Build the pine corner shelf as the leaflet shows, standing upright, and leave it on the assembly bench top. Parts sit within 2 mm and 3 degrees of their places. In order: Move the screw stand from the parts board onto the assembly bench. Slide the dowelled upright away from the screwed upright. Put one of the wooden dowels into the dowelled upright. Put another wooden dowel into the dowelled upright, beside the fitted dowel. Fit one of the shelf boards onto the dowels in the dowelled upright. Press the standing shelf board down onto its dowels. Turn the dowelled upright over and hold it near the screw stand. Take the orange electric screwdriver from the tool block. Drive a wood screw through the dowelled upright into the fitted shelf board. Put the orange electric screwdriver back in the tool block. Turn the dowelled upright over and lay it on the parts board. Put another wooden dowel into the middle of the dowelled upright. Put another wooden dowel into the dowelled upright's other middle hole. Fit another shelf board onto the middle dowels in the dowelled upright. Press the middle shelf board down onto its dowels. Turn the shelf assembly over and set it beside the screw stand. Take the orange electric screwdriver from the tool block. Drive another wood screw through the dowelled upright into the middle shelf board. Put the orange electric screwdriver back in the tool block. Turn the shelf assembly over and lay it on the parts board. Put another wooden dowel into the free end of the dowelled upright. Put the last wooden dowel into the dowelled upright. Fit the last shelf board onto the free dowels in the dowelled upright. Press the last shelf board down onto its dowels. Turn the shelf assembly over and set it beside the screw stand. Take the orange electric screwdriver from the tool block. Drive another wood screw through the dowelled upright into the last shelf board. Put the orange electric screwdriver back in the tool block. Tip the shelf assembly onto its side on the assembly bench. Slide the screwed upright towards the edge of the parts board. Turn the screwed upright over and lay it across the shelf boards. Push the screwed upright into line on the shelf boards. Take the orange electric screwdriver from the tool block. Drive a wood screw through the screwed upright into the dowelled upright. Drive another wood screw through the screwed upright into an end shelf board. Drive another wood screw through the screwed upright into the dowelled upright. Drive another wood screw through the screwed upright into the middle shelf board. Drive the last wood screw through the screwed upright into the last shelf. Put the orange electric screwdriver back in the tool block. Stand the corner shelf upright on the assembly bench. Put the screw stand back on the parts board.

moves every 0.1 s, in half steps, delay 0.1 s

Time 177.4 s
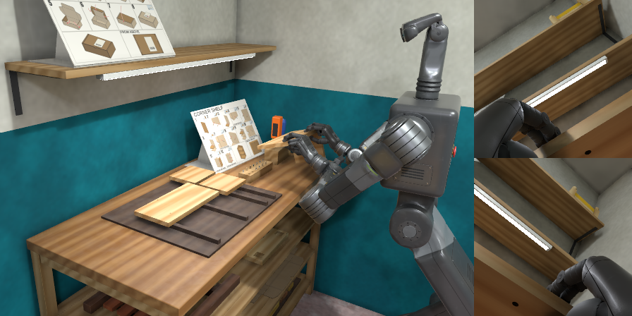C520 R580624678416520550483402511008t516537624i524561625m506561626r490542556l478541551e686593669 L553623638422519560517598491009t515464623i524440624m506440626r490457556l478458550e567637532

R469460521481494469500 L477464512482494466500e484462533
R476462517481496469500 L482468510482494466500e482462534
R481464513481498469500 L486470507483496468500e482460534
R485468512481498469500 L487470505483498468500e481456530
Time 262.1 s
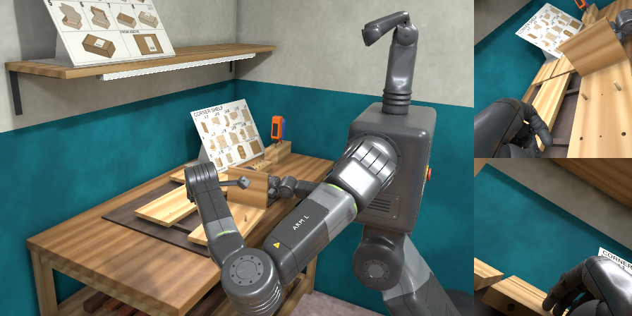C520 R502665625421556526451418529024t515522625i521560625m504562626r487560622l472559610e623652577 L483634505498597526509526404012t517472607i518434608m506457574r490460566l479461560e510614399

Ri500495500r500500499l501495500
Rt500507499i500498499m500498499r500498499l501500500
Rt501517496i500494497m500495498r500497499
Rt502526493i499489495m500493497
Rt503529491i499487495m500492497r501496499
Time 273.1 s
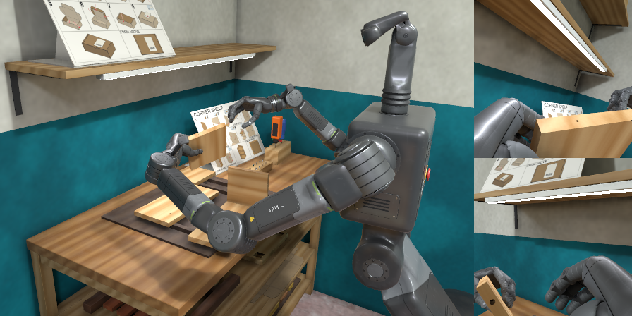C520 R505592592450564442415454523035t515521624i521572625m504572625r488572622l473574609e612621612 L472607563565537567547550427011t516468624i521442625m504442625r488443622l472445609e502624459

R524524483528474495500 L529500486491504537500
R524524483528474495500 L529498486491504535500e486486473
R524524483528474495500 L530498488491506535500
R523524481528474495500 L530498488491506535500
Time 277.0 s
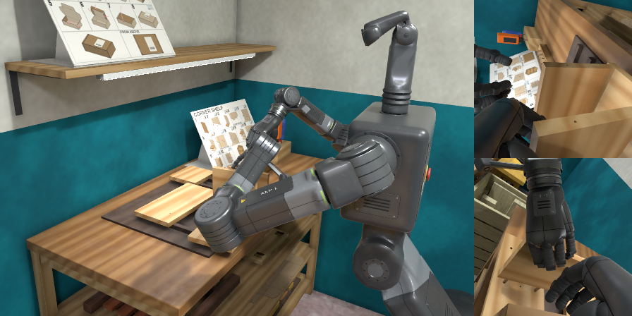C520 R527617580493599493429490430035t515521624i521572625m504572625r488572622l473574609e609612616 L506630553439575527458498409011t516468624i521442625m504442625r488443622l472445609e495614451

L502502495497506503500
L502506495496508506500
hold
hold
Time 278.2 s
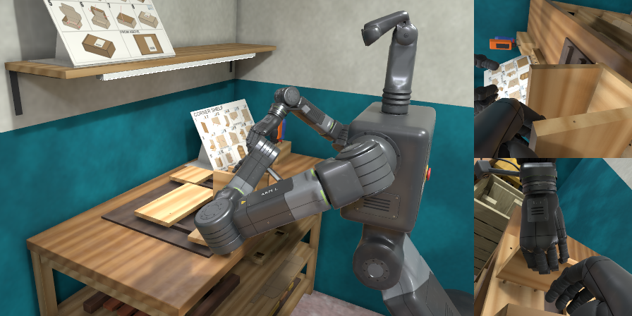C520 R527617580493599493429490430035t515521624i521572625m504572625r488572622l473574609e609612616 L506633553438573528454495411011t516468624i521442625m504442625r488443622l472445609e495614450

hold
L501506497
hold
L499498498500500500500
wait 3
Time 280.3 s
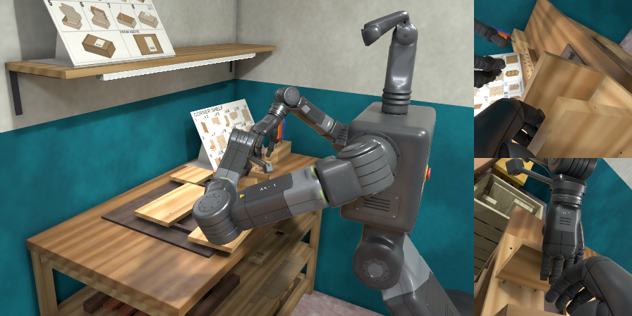C520 R527617580493599493429490430035t515521624i521572625m504572625r488572622l473574609e608612616 L501635555462591516456497410036t515479624i521428625m504428625r488427622l472426609e493611453

R495498474502492499500 L477514506489498468500
R488496453504486499500 L479518505489496468500
R481496432506480498500 L480520505488496470500
R477498419507476496500 L483518506489498474500
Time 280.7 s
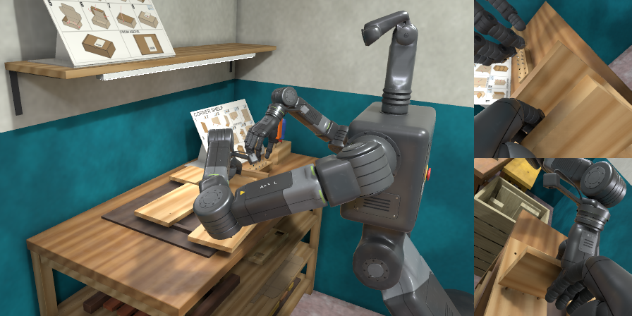C520 R525617574494600494434491425035t515521624i521572625m504572625r488572622l473574609e604613616 L497639557485599506457500410036t515479624i521428625m504428625r488427622l472426609e494610457

R475498409507472496500 L485514505493498479500
R474500405507472496500 L488510502494498483500
R475512409507474496500 L493506498
R477530419505476496500
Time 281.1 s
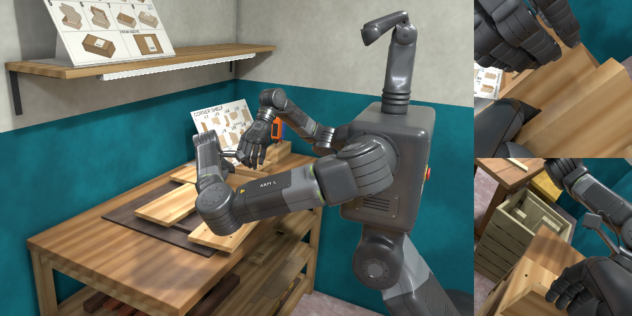C520 R520617556498600498450498413035t515521624i521572625m504572625r488572622l473574609e588613610 L494643558500600500458500409036t515479624i521428625m504428625r488427622l472426609e495610462

R482558449504484499500 L502498499500500500500
R489578480
R495584498
R497574503498500501500 L502498499
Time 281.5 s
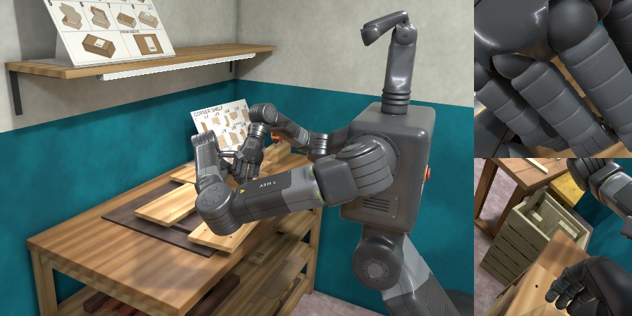C520 R516630547500600501459501409035t515521624i521572625m504572625r488572622l473574609e581617604 L494643558500600500458501409036t515479624i521428625m504428625r488427622l472426609e495610463

R498562501
R498546501
R498524501
hold
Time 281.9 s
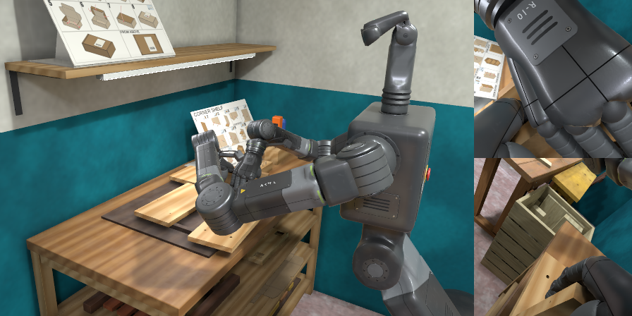C520 R515643548500600500459500409035t515521624i521572625m504572625r488572622l473574609e586623602 L494643558500600500458500409036t515479624i521428625m504428625r488427622l472426609e495610462

R501498497
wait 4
L502498499
hold
hold
hold
R502500499 L502500499
R502506499 L502506499
R502512499 L501512497
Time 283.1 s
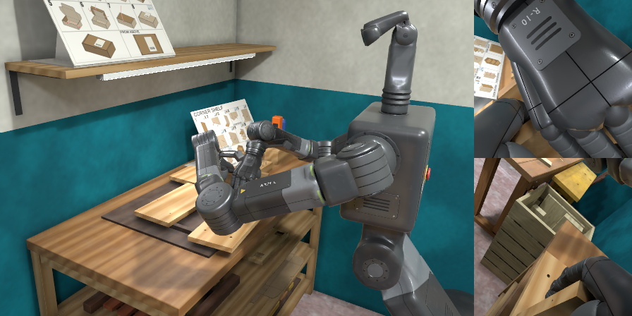C520 R515643548500600500459500409035t515521624i521572625m504572625r488572622l473574609e587623602 L494643558500600500458500409036t515479624i521428625m504428625r488427622l472426609e495610463

R501514497 L501514497
R501512497 L501512497
R502514499 L501512497
R502518499 L499516498
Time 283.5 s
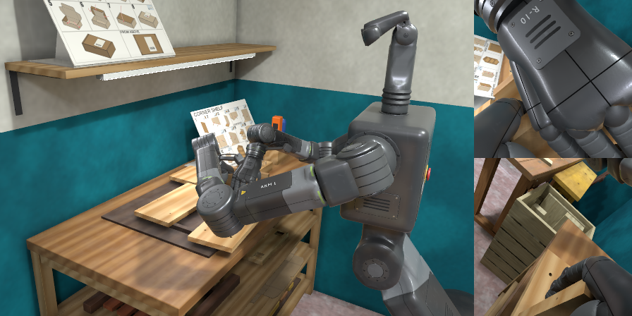C520 R515645548499600500459500409035t515521624i521572625m504572625r488572622l472574609e587624602 L495645558500600501458501409036t515479624i521428625m504428625r488427622l472426609e495611462

R500520500 L499520498
R501522502 L501520497
R503524501 L501524496
R503526503 L499526496
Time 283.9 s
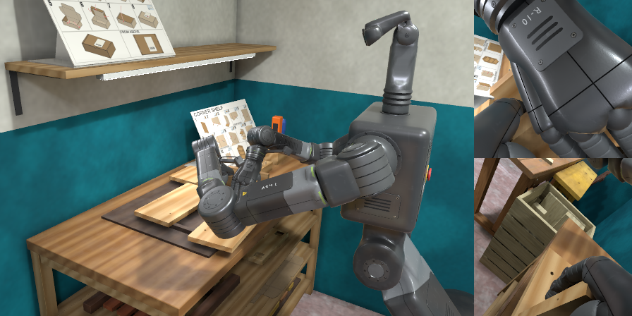C520 R515647548498600500459499409035t515521624i521572625m504572625r488572622l472574609e588625601 L495647558500600501458501409036t515479624i521428625m504428625r488427622l472426609e496612463

R503528503 L499528496
R503528503 L499530496
R503530503 L499532496
R504530505 L499534496
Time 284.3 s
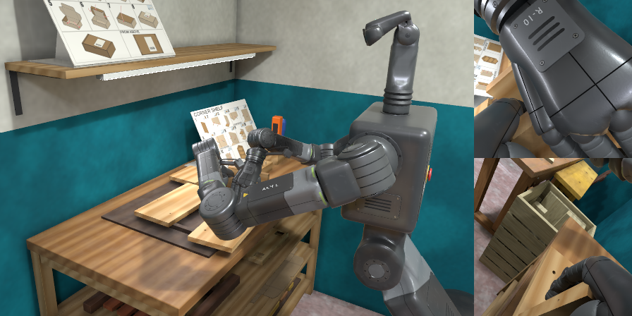C520 R515649547498600501459500409035t515521624i521572625m504572625r488572622l472574609e588626601 L495649558500600502458501409036t515479624i521428625m504428625r488427622l472426609e496613463

R504532505 L498536494
R504532505 L498536494
R504534505 L498538494
R504534507 L498540494
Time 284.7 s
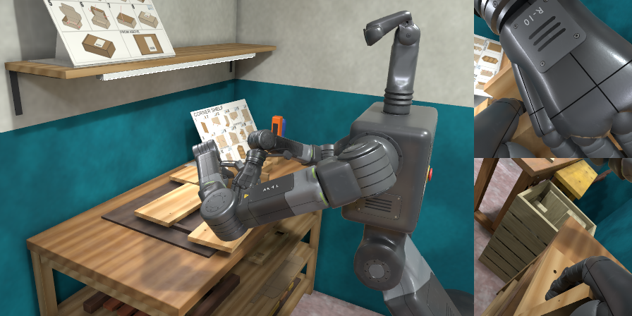C520 R515650547497600501459499409035t515521624i521572625m504572625r488572622l472574609e589626601 L495650559500600502458502409036t515479624i521428625m504428625r488427622l472426609e497614463

R504536507 L497540492
R504536507 L497540492
R504536507 L497542492
R504538507 L497542492
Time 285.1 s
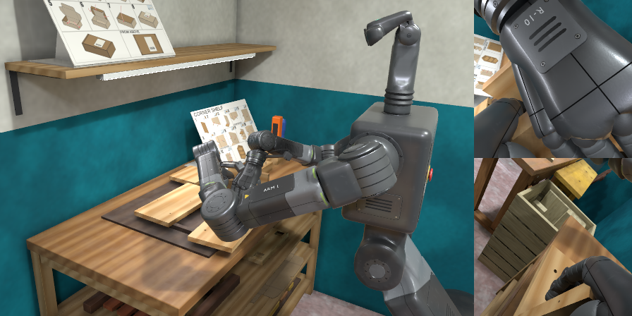C520 R515651547497600501459499409035t515521624i521572625m504572625r488572622l472574609e589627601 L495651559499600502458502409036t515479624i521428625m504428625r488427622l472426609e497614463

R504538507 L499544492
R504538507
R504538507 L497544492
hold
R505540509 L499544492
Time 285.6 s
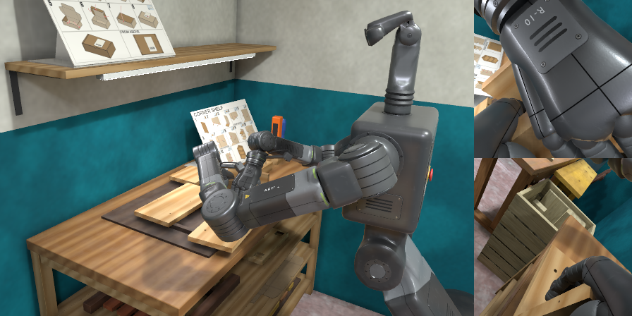C520 R514651547496600501459499409035t515521624i521572625m504572625r488572622l472574609e589627600 L495651559499600503459502409036t515479624i521428625m504428625r488427622l472426609e497614463

L499546492
hold
hold
L499546490
R505540509
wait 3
R504542507 L497550492
R505546509 L497552492
R505548509 L499554490
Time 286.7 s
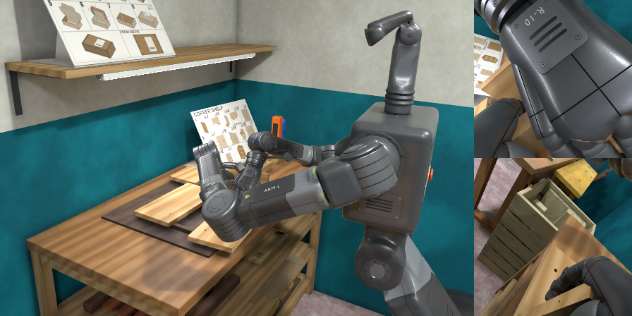C520 R514652547496600501458499409035t515521624i521572625m504572625r488572622l472574609e589627600 L495651559499600503459502409036t515479624i521428625m504428625r488427622l472426609e497614463

R505548509 L499556490
hold
hold
hold
R506520511 L499526490
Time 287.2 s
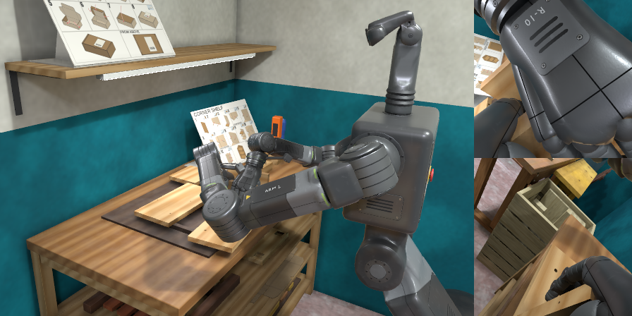C520 R514652547496600501459499409035t515521624i521572625m504572625r488572622l472574609e589627600 L495652559499600503459503409036t515479624i521428625m504428625r488427622l472426609e497615463

R506490511 L497496491
R501450508 L496456495
R499412504 L499416498
R501396497 L504394499
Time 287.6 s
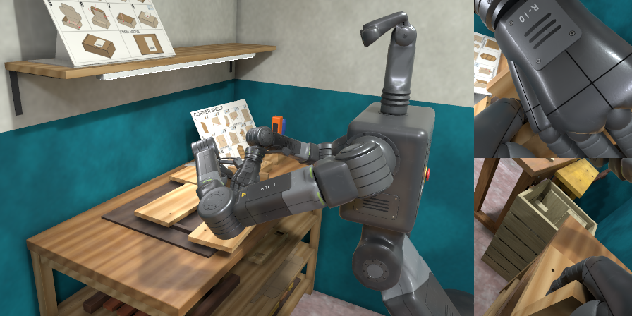C520 R514646549500600501459501409035t515521624i521572625m504572625r488572622l472574609e587625601 L494646559500600500458500409036t515479624i521428625m504428625r488427622l472426609e496613463

R502400495 L506400498
R501418497 L504418499
R498440501 L500438500
R500470500 L500468500
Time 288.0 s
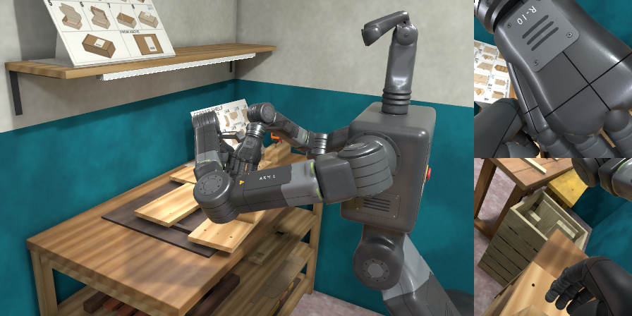C520 R514627548499600500459500409035t515521624i521572625m504572625r488572622l472574609e581617603 L494627559500600501458500409036t515479624i521428625m504428625r488427622l472426609e493604465

R499488498
hold
hold
hold
hold
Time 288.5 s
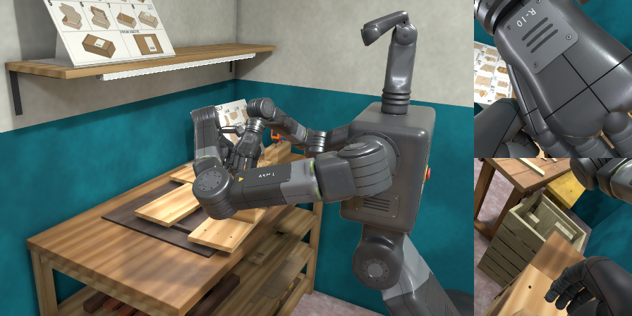C520 R514624548500600500459500409035t515521624i521572625m504572625r488572622l472574609e579615603 L494625559500600500458500409036t515479624i521428625m504428625r488427622l472426609e492602466

hold
R502502499
hold
R502500499
L501500497
hold
Lt500501500i500498500
Lt500508501i500490502m500494501r500506498l501501500
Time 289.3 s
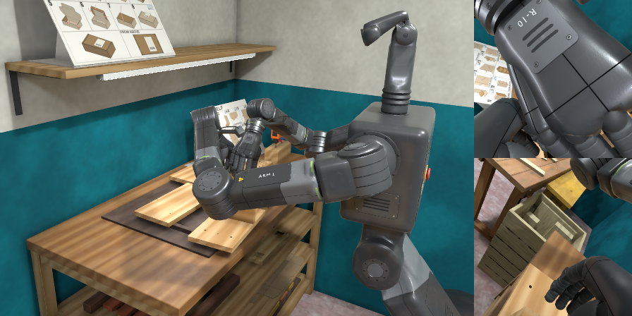C520 R514624548500600500459500409035t515521624i521572625m504572625r488572622l472574609e579615604 L494625559500600500458500409036t515479624i521428625m504428625r488427622l472426609e492602466

Lt500520502i501480502m501483502r501520486l503515496
Lt500528500i502473500m502473501r502531466l506532480
Lt500525497i502476497m502472499r502526453l506532462
Lr501511461l501519460
